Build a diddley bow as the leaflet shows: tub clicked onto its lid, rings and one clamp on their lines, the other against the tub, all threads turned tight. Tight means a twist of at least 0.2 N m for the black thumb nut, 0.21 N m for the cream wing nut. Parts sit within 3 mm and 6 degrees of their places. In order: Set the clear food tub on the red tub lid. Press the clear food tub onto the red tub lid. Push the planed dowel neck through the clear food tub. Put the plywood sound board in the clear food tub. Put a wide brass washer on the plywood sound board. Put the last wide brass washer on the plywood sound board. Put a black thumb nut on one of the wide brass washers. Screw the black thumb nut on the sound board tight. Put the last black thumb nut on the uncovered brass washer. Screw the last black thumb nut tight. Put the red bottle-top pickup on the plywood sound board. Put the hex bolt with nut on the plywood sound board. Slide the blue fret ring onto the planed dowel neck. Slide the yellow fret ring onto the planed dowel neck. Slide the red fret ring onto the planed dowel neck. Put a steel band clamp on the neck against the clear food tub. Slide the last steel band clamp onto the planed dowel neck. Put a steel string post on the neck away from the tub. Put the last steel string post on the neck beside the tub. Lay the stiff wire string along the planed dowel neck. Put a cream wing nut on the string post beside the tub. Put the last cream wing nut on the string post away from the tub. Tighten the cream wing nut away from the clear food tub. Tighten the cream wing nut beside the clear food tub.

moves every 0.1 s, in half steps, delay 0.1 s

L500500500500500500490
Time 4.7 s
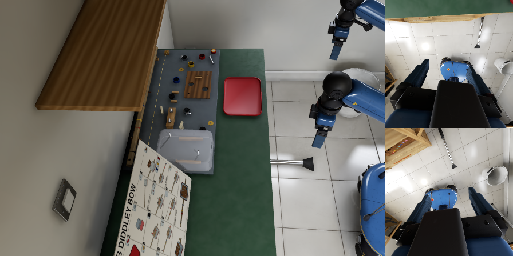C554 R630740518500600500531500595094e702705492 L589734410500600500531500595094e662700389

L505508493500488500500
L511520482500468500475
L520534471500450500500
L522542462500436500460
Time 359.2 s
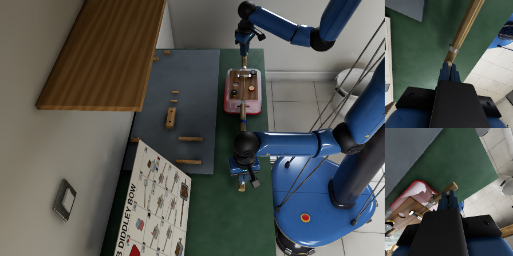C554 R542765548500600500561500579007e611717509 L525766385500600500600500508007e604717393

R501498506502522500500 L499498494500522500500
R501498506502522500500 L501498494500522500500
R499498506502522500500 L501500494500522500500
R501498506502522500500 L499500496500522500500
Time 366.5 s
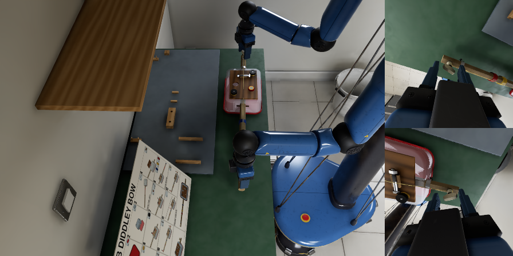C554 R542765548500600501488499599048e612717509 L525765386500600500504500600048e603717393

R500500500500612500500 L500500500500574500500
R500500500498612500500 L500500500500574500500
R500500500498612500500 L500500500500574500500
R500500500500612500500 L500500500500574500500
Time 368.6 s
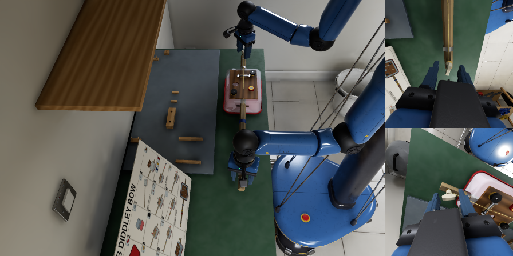C554 R541765548500600500549500413034e610717509 L525765386500600500596500470035e604717393

L500500500500500502472
hold
R500500500500500500494
hold
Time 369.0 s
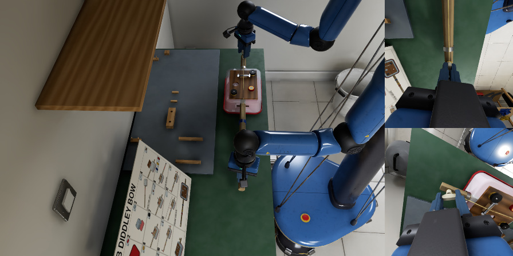C554 R541765548500600500549500413032e610716509 L525765386499600500595500470007e604717393

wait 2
R502498500500454500500 L500500500500454498500
R502498502498408500500 L500498502502408498500
R502498502498392498500 L500498502502392500500
R500498500500392500500 L500500500500392500500
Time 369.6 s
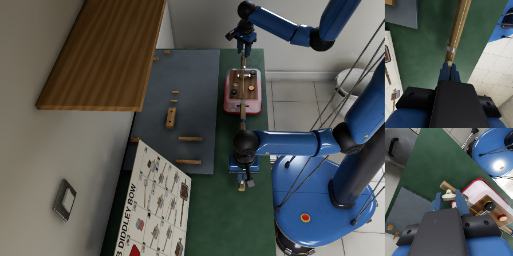C554 R541765548500600500582500443032e610716509 L525765386500600500599500515007e604717393

R500498500500392500500 L502498500500392500500
R500498500500390500500 L500498500500390500500
R500498500500390500500 L500500500500390500500
R500498500500392500500 L500498500500392500500
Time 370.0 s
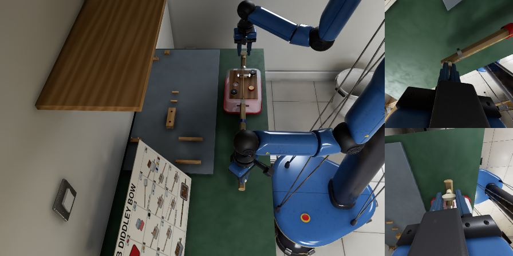C554 R541765548500600500598500522032e610716509 L525765386500600500556500583007e604717393

R500498500500392500500 L500498500500392500500
R500498500500390500500 L500498500500390500500
R500498500500390500500 L500498500500390502500
R500498500500392500500 L500498500500392502500
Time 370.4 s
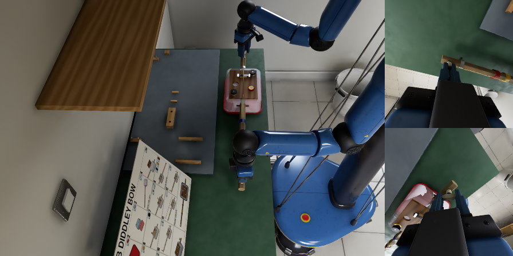C554 R541765548500600500558500581032e610716509 L525765386500600500486500599007e604717393

R500498500500392500500 L500500500500392500500
R500498500500392500500 L500500500500390500500
R500498498500392500500 L500498500500390500500
R500498498500390500500 L500498498500392500500
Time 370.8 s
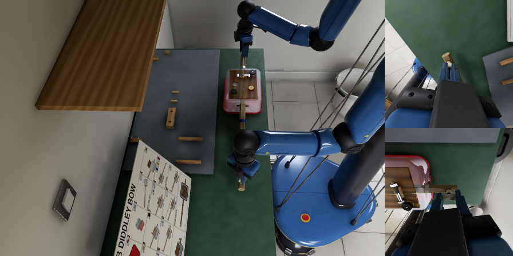C554 R541765549500600500470500595032e610716509 L525765386500600500412500548007e604717393

R502498498500390500500 L500498498500392500500
R502498500500392500500 L502500500500390502500
R502498500500392500500 L502500500498390500500
R502498500500398500500 L502498500500400500500
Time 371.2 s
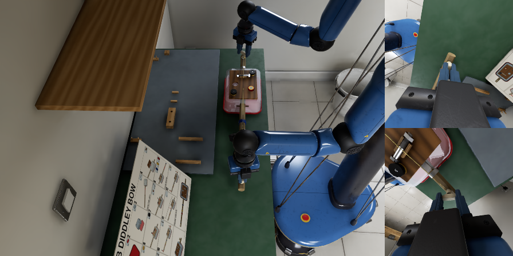C554 R541764548500600500409500542032e611717509 L525765386499600500406499467007e604717393

R502500500500436500500 L500498500500438500500
L500498500500478500500
hold
hold
